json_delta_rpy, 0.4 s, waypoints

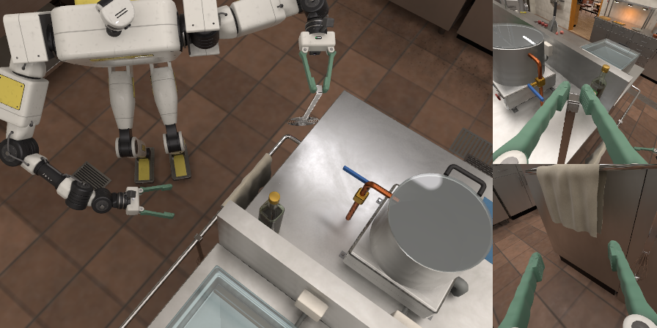R 552 93 714, 0 95 -31, 100 1 1, 105. L 511 591 1301, 94 -9 -32, -9 -100 1, 17. Camera 1295 249 2390, -46 8 -88, 13 99 2

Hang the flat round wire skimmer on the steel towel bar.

{"right": {"position": {"x": 2.5, "y": -1.4, "z": 28.4}, "rotation": {"roll": -1.4, "pitch": -0.1, "yaw": 1.5}, "grip": 0.78}, "left": {"position": {"x": -4.3, "y": -97.8, "z": -13.9}, "rotation": {"roll": 0.4, "pitch": 0.6, "yaw": -14.4}, "grip": 0.00}}
